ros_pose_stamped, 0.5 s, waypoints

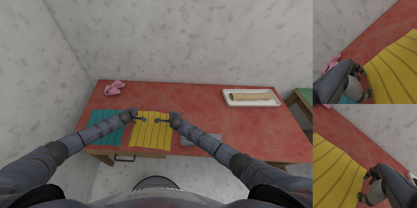R 522 -99 841, 1 0 -100, 99 -11 1, 24, tips 15 20 124, 15 74 125, 6 44 74, -10 40 66, -21 39 59. L 548 144 841, 2 0 -100, -99 11 -2, 24, tips 15 -20 124, 15 -74 125, 7 -43 74, -10 -40 66, -21 -39 60. Base. Head 0 54. Camera 123 0 1607, 58 0 -81, 0 -100 0
right_pose: {position: {x: 0.5219, y: -0.0989, z: 0.8406}, orientation: {x: 0.744, y: 0.668, z: 0.005, w: 0.004}}
right_gripper: {position: 0.0244}
right_thumb: {thumb_x: 0.0149, thumb_y: 0.0197, thumb_z: 0.1244}
right_index: {index_x: 0.0153, index_y: 0.0744, index_z: 0.1255}
right_middle: {middle_x: 0.0065, middle_y: 0.0437, middle_z: 0.0740}
right_ring: {ring_x: -0.0095, ring_y: 0.0403, ring_z: 0.0661}
right_little: {little_x: -0.0209, little_y: 0.0395, little_z: 0.0593}
left_pose: {position: {x: 0.5484, y: 0.1436, z: 0.8410}, orientation: {x: -0.667, y: 0.745, z: -0.004, w: 0.007}}
left_gripper: {position: 0.0242}
left_thumb: {thumb_x: 0.0152, thumb_y: -0.0196, thumb_z: 0.1240}
left_index: {index_x: 0.0151, index_y: -0.0743, index_z: 0.1252}
left_middle: {middle_x: 0.0066, middle_y: -0.0432, middle_z: 0.0742}
left_ring: {ring_x: -0.0098, ring_y: -0.0400, ring_z: 0.0659}
left_little: {little_x: -0.0213, little_y: -0.0391, little_z: 0.0596}
base: {forward: 0.0000, left: 0.0000, turn_left: 0.000}
head: {pan: 0.001, tilt: 0.948}

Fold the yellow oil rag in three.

right_pose: {position: {x: 0.5224, y: -0.0985, z: 0.8170}, orientation: {x: 0.744, y: 0.668, z: 0.006, w: 0.004}}
right_gripper: {position: 0.0242}
right_thumb: {thumb_x: 0.0151, thumb_y: 0.0195, thumb_z: 0.1244}
right_index: {index_x: 0.0153, index_y: 0.0745, index_z: 0.1254}
right_middle: {middle_x: 0.0064, middle_y: 0.0437, middle_z: 0.0736}
right_ring: {ring_x: -0.0097, ring_y: 0.0404, ring_z: 0.0655}
right_little: {little_x: -0.0207, little_y: 0.0394, little_z: 0.0593}
left_pose: {position: {x: 0.5486, y: 0.1442, z: 0.8172}, orientation: {x: -0.668, y: 0.744, z: -0.004, w: 0.008}}
left_gripper: {position: 0.0238}
left_thumb: {thumb_x: 0.0145, thumb_y: -0.0194, thumb_z: 0.1240}
left_index: {index_x: 0.0147, index_y: -0.0739, index_z: 0.1251}
left_middle: {middle_x: 0.0066, middle_y: -0.0432, middle_z: 0.0738}
left_ring: {ring_x: -0.0098, ring_y: -0.0399, ring_z: 0.0659}
left_little: {little_x: -0.0209, little_y: -0.0393, little_z: 0.0592}
head: {pan: -0.001, tilt: 0.948}
